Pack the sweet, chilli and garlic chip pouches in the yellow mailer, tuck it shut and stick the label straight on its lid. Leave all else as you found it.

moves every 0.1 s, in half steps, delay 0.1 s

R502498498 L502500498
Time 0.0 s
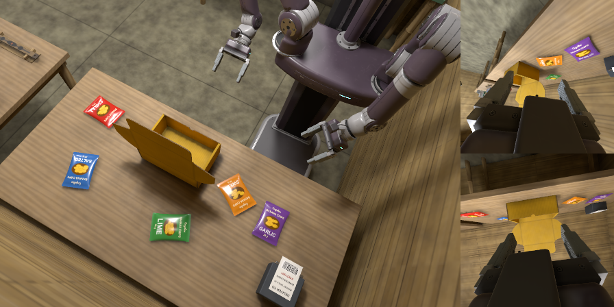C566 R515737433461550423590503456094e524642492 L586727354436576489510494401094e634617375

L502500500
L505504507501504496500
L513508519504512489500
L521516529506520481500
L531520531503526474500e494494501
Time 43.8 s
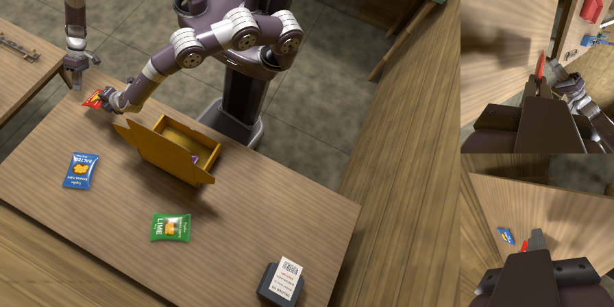C566 R367761425485577438510563577000e407655468 L399747406434563541447422533011e485667401

R541462449480448527500 L574466498497500493500
R541462449480446527500 L577464501497500493500
R543464449480446527500 L579464502497498493500
R545464450480448527500 L580464500497498493500
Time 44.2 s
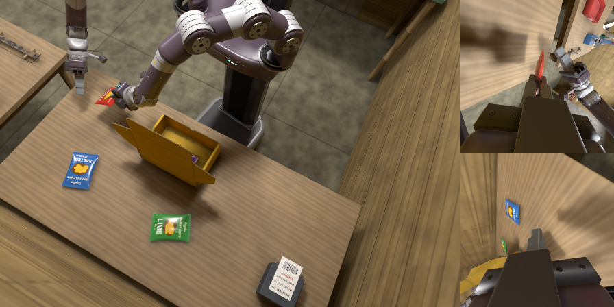C566 R375754414497566425470571564000e408654466 L414740406436566539443425534011e491651401

R544464452481448525500 L582464498499500494500
R544464452481448525500 L582464496499500494500
R544464454480448527500 L581466494497500493500
R544464454480448527500 L579468491498498491500
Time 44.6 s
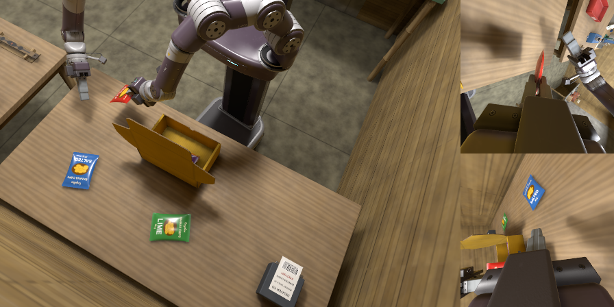C566 R384747404515556419437569536000e409655462 L431733405438569537440428534011e499638401

R544464456480446527500 L580470488498498491500
R544466456481448525500 L579472481497500493500
R544466456481448525500 L575474474497500493500
R546466456480448527500 L571478469495500493500
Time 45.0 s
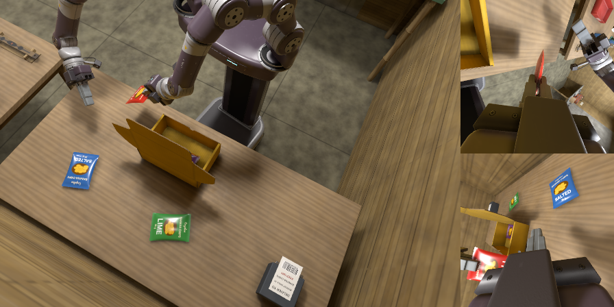C566 R393740394536550421418557499000e410655457 L446727402441573534436432535011e509627400

R543466458480448527500 L569482461495500493500
R543468460480448527500 L566486454495500493500
R543468460481448525500 L560490445497498493500
R543468460481448525500 L556496436498498491500
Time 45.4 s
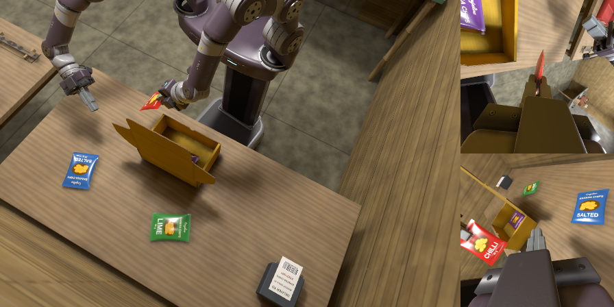C566 R402734385555549432416538460000e412656449 L460724394444577531433436537011e517621397

R541468459480448527500 L548502422495498493500
R539470459480448527500 L544508413495498493500
R538470461483450525500 L537512405495500493500
R538472465483454523500 L530516402495500493500
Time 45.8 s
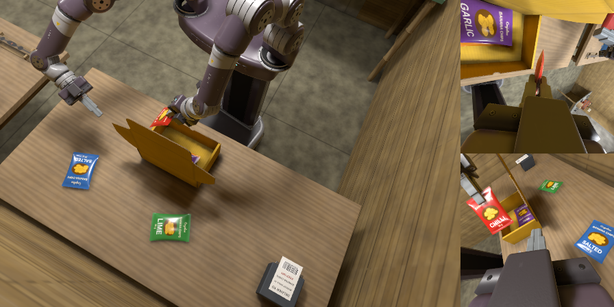C566 R410728377568552449433515427000e416658440 L469725377448580529429440538011e523620389

R530476471486462520500 L520518412495498495500
R522482480489472514500 L512514431497498495500
R512490490493484507500 L507508463
L505502487
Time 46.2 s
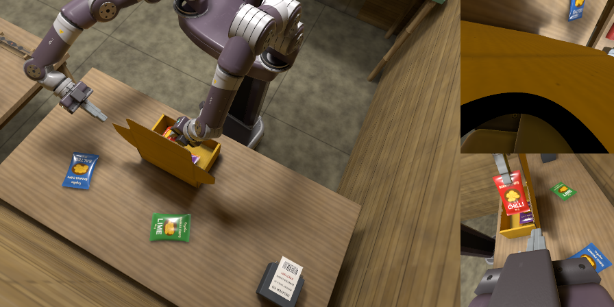C566 R415724371572557462452501412000e420660434 L473728361451583527427444538011e524625380

hold
hold
R504498503 L502498502498500500500
hold
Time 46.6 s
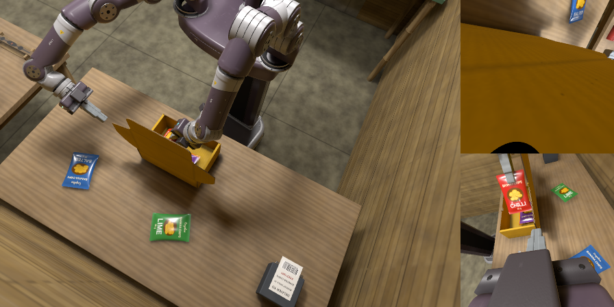C566 R415723371573557462453500411000e420660433 L473728360451583527427444539011e524626379

L500512500e498516500
L500536498
L500558498
L500566498
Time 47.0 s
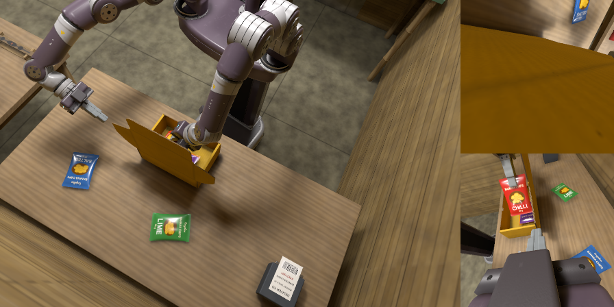C566 R415723371573557462453500412000e420661433 L473733360451583526427445539011e524629378

L500566500
L502554500
L502534500
hold
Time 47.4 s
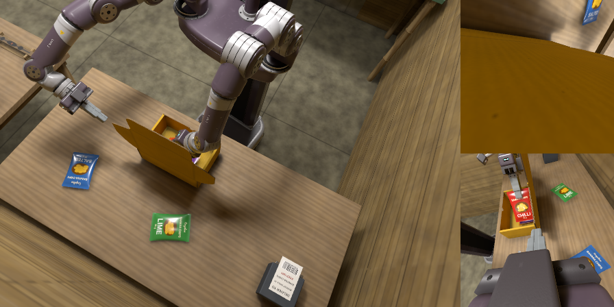C566 R415723371573557462453500412000e421661433 L472746359451583526427444539011e521639374

hold
hold
hold
L504500501500498500539
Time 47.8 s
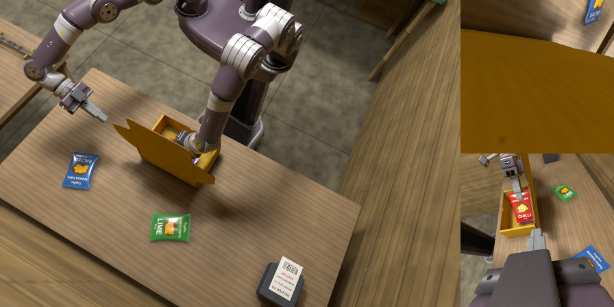C566 R415723371573557462453500412000e421661433 L472747359451583526427444539011e520640373

L506504499
L518512493495500493500
L527522487491502486500
L532530484489500482500
